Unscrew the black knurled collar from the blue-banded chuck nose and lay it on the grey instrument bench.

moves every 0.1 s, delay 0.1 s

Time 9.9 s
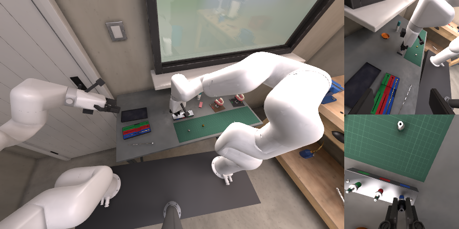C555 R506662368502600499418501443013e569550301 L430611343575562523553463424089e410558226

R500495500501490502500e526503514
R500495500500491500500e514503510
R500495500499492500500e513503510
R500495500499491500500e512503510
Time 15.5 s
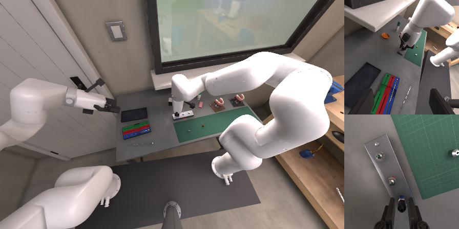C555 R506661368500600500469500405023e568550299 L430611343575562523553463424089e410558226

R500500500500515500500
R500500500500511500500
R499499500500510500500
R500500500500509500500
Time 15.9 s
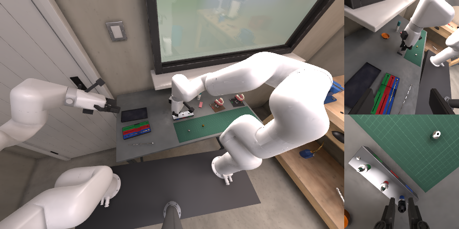C555 R506661368500600500448500414023e568550299 L430611343575562523553463424089e410558226

R500500500500510500500
R500500500500510500500
R500500500500510500500
R501503499499510500500
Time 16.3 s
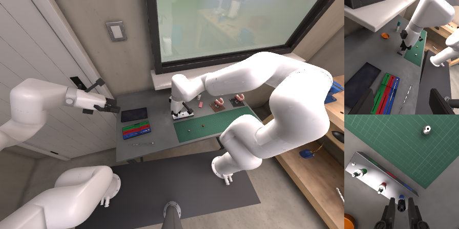C555 R506661368500600500437500422023e568550299 L430611343575562523553463424089e410558226

R502506498499510499500e481500489
R501501500500509500500e475500480
R498495501e483500481
R498494503502502501500e495500491
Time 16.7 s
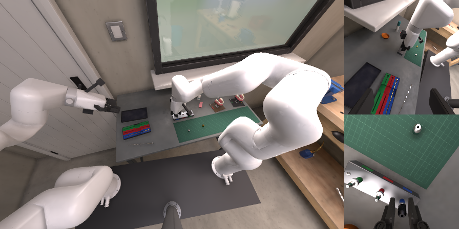C555 R506662368501600499428500431023e561550293 L430611343575562523553463424089e410558227

Re500500498
R499500498500500500500
hold
R501500500
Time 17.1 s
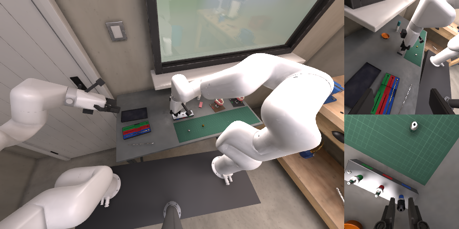C555 R506661368500600500427500432023e561550292 L430611343575562523553463424089e410558226

R500501500500500500477
hold
R500500500
hold
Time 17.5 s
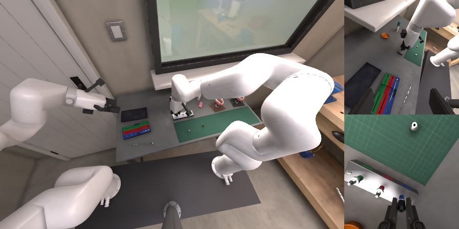C555 R506661368500600500427500432013e561550293 L430611343575562523553463424089e410558226

R500500500500499500500
R500500500500484500500
R500500500500462500500
R500500500500447500500
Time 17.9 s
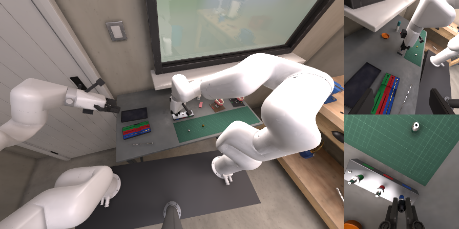C555 R506661368500600500437500422013e561550293 L430611343575562523553463424089e410558226

R500500500500442500500
R500500500500442500500
R500500501500441500500
R500500501500440500500
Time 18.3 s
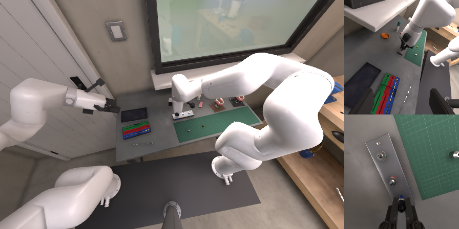C555 R506661368500600500510500400013e563550294 L430611343575562523553463424089e410558226

R500500501500441500500
R500500501500442500500
R500500501500442500500
R500500501500442500500
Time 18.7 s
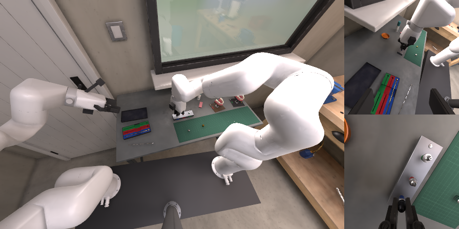C555 R506661368500600500585500447013e563550295 L430611343575562523553463424089e410558226

R500499501500441500500
R500499501500441500500
R500499501501441500500
R500499501500441500500
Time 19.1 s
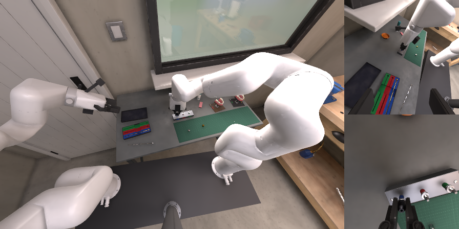C555 R506661368500600500597500524013e563550295 L430611343575562523553463424089e410558226

R500499501500441500500
R500499501500441500500
R500499501501442500500
R500499501500442500500
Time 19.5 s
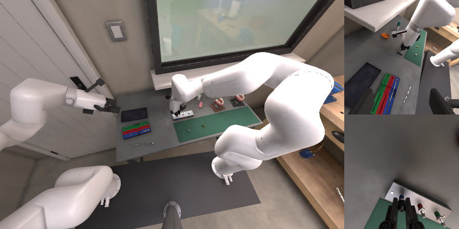C555 R506661368500600500559500581013e564549295 L430611343575562523553463424089e410558226

R500499501500441500500
R500499501500442500500
R500499501500441500500
R500499501500442500500
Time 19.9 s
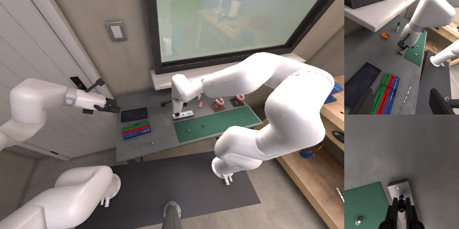C555 R506661368500600500483500598013e564549295 L430611343575562523553463424089e410558226

R500499500500441500500
R500499500500442500500
R500499500500441500500
R500499500500441500500
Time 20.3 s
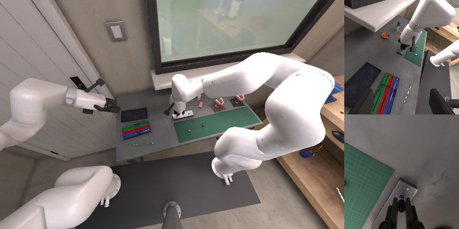C555 R506661368500600500417500556013e564549295 L430611343575562523553463424089e410558226

R500499500500441500500
R500499500500441500500
R500499500500442500500
R500498500500451499500
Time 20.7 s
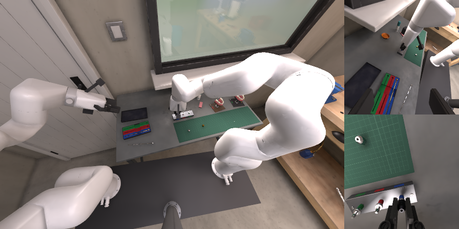C555 R506661368500600500402500479013e564549295 L430611343575562523553463424089e410558226

R500498500500469499500
R500498500500487500500
hold
hold
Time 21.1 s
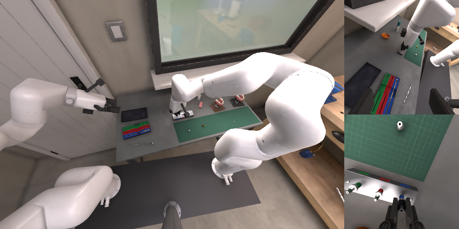C555 R506661368500600500417500445013e564549295 L430611343575562523553463424089e410558226

hold
hold
R500498500500500500510
hold
hold
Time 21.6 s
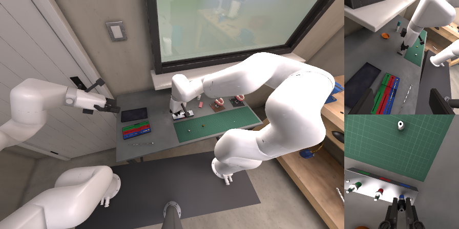C555 R506660369500600501417500445023e564549295 L430611343575562523553463424089e410558226

hold
R500501500500505500500
R500501500500524500500
R500501500500545500500
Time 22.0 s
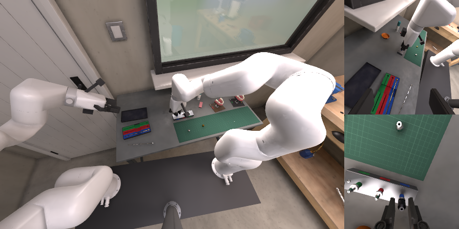C555 R506661369500600500411500455023e564549295 L430611343575562523553463424089e410558226

R500501500500556500500
R500500500500558500500
R500500500500559500500
R500500500500560500500
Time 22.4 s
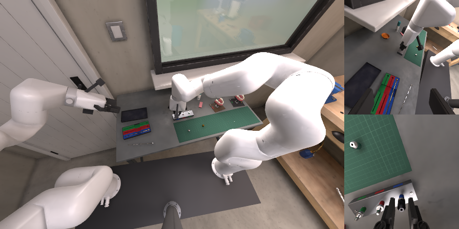C555 R506661368500600500405500530023e564549295 L430611343575562523553463424089e410558226

R500500500500559500500
R500500500500558500500
R500500500500558501500
R500501500500559501500
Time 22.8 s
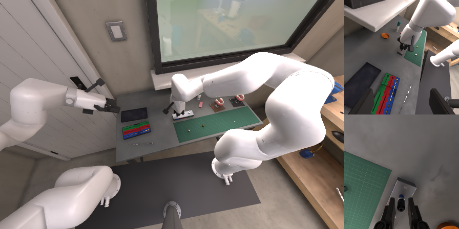C555 R506661368500600500455500590023e564549295 L430611343575562523553463424089e410558226

R500501500500559500500
R499500500500559500500
R500500500500559500500
R500500500500559500500
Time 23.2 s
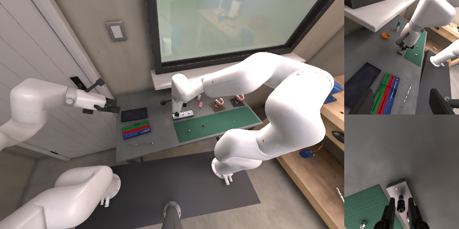C555 R506661369500600500534500594023e564549295 L430611343575562523553463424089e410558226

R501501500500559500500
R500500500500559500500
R500500500500558500500
R500500500500558500500
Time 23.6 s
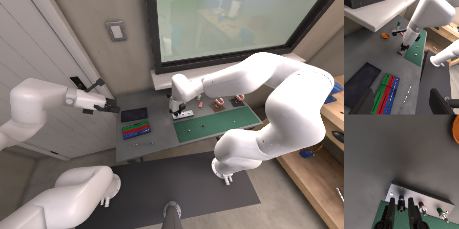C555 R506661368500600500595500532023e564549296 L430611343575562523553463424089e410558226

R500500500500559500500
R500501500500559500500
R500501500500559500500
R500501500500559500500
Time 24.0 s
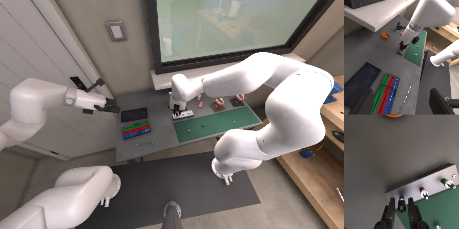C555 R506661368500600500589500453023e564550296 L430611343575562523553463424089e410558226

R500500500500558500500
R500500500500559500500
R500500500500559500500
R500500500500559500500
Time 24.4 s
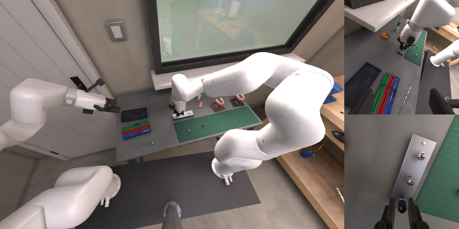C555 R506661369500600500538500407023e564550296 L430611343575562523553463424089e410558226

R500500499500559500500
R500500500500558500500
R500500500500558500500
R500501500500554500500
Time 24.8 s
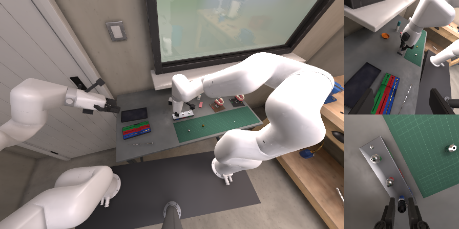C555 R506661368500600500459500409023e564549296 L430611343575562523553463424089e410558226

R500500500500539500500
R499499500500522500500
R499499500500513500500e494500495
R499499500500511500500e487501489
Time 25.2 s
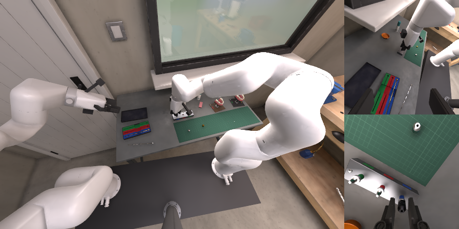C555 R506661368500600500427500432023e564549295 L430611343575562523553463424089e410558226

R500501500500512500500e479502484
R501502499500512500500e477503483
R501502500500511500500e478504483
R501501500500511500500e478505484
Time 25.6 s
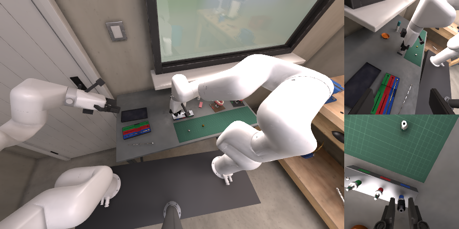C555 R506661368500600500417500444023e556550289 L430611343575562523553463424089e410558226

R500500500500511500500e478506484
R500499500500511500500e478507484
R500500500500508500500e484506489
hold
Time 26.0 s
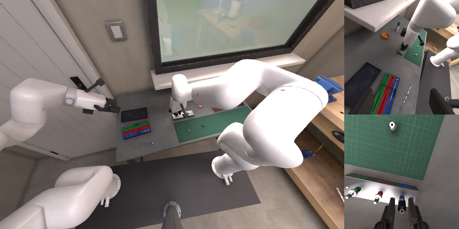C555 R506661368500600500410500456023e548553283 L430611343575562523553463424089e410558226

hold
R500500500
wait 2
R500499500e496502497
R500499500500500500477e495502495
hold
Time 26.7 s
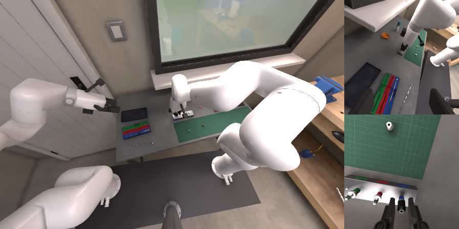C555 R506661368500600500410500457023e546554282 L430611343575562523553463424089e410558226

hold
hold
R500499500500492500500e497501498
R500499500500471500500e494503496
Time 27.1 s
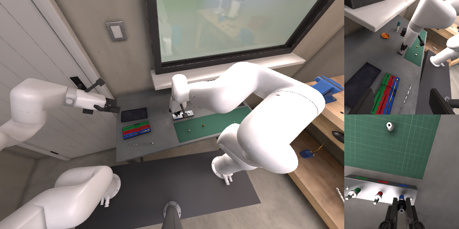C555 R506661368500600500410500456013e546554281 L430611343575562523553463424089e410558226

R500499500500452500500e503499502
R500499500500443500500
R500499500500441500500
R500499500500442500500
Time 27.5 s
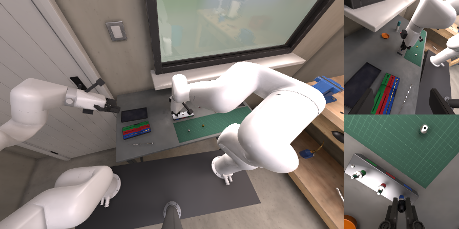C555 R506661368500600500453500412013e550552284 L430611343575562523553463424089e410558226

R500499500500441500500
R500499500499442500500
R500499501499441500500
R500499501499441500500
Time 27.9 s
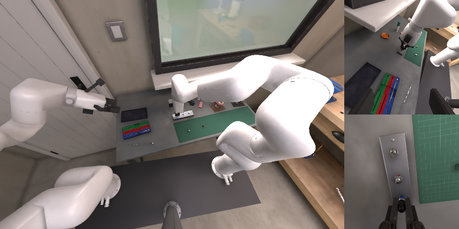C555 R506661368501600500531500405013e560550292 L430611343575562523553463424089e410558226

R500499501500441500500
R500499500500441500500
R500499501500442500500
R500499501500442500500
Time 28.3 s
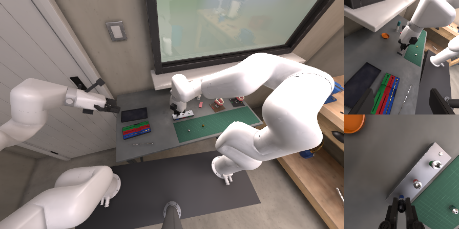C555 R506661368500600500590500457013e562550294 L430611343575562523553463424089e410558226

R500499501500441500500
R500499501500441500500
R500499501500441500500
R500499501500441500500
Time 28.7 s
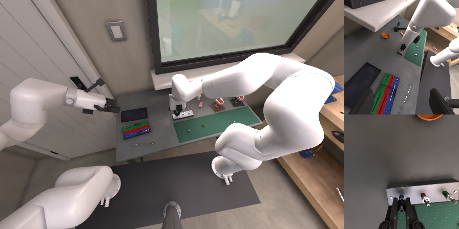C555 R506661368500600500594500534013e563550294 L430611343575562523553463424089e410558226

R500499501500441500500
R500499501500441500500
R500499501500441500500
R500499500500441500500
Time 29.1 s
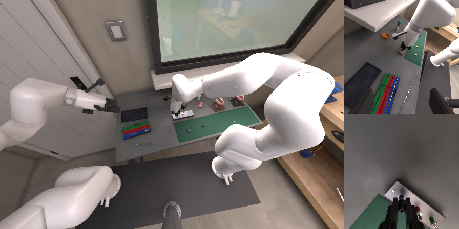C555 R506661368500600500540500592013e563549295 L430611343575562523553463424089e410558226

R499499500500442500500
R499499500500441500500
R499499500500441500500
R500499500500441500500
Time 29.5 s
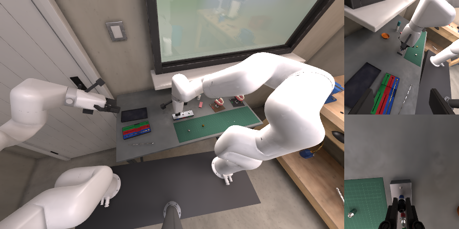C555 R506661368500600500463500593013e564549295 L430611343575562523553463424089e410558226

R500499500500441500500
R500499500500441500500
R500499500500441500500
R500499500500442500500
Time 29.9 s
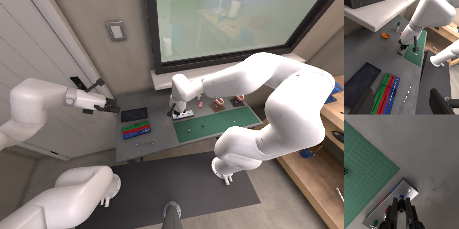C555 R506661368500600500407500537013e564549295 L430611343575562523553463424089e410558226

R500498500500446500500
R500498500500461500500
R500498500500475500500
R500497500500482500500
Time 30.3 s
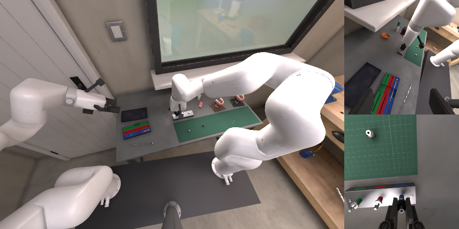C555 R506661368500600500404500472013e564549295 L430611343575562523553463424089e410558226

R500497500500483500500
R500497500500483500500
R499496500500484500500
R499497500500487500500
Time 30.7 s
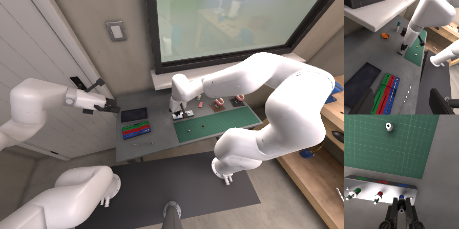C555 R506661368500600500412500453013e564549295 L430611343575562523553463424089e410558226

R499497500500492500500
hold
hold
R499497500500500500510
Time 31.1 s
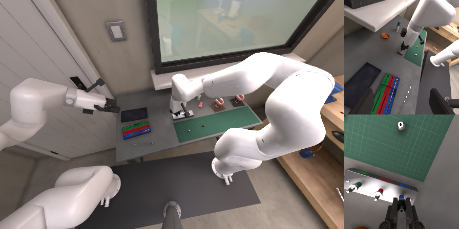C555 R506661368500600500417500445013e564549295 L430611343575562523553463424089e410558226

hold
R500497500
hold
R502501500500503500500
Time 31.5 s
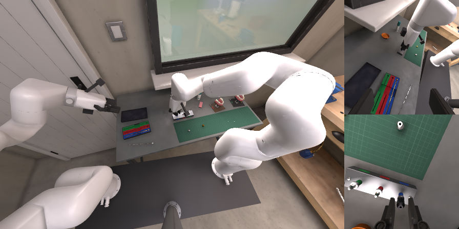C555 R506660368500600500417500444023e564549294 L430611343575562523553463424089e410558226

R501501500500520500500
R501501500500541500500
R500501500500555500500
R500500500500559500500
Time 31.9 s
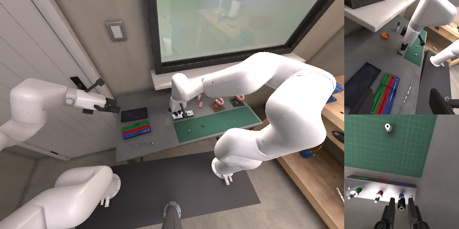C555 R506660368500600500403500477023e564549294 L430611343575562523553463424089e410558226

R500500500500559500500
R500500500500559500500
R500500500500558500500
R500501500500559500500
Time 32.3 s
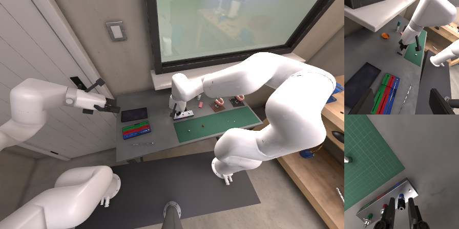C555 R506660368500600500416500554023e564549294 L430611343575562523553463424089e410558226

R500500500500558500500
R500500500500559500500
R500500500500559500500
R500501500500559500500
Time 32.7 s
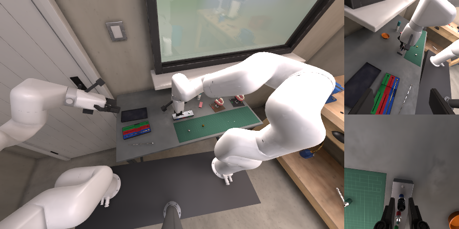C555 R506660368500600500481500598023e564549295 L430611343575562523553463424089e410558226

R500501500500558500500
R500500500500559500500
R500500500500559500500
R499500500501559500500
